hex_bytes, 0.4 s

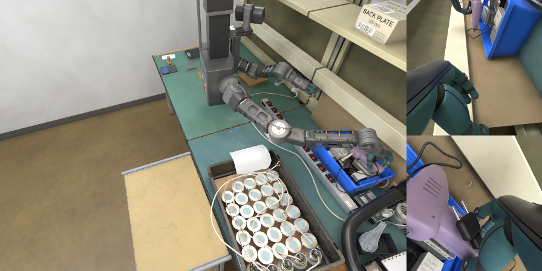R 780 920 587, 15 94 -30, 95 -5 31, 34, tips 15 18 124, 34 66 125, 5 69 125, -11 69 121. L 605 873 1107, 69 68 26, -47 15 87, 44, tips 15 -17 125, 21 -76 126, 4 -77 126, -12 -77 122. Base. Camera 1921, -4 75 66, 100 5 0

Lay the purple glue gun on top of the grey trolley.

801680425800800800CEA80C8067FA7FF81480B8008008008008008008008008008008008008A0800800800800800800800800800800800800800800800
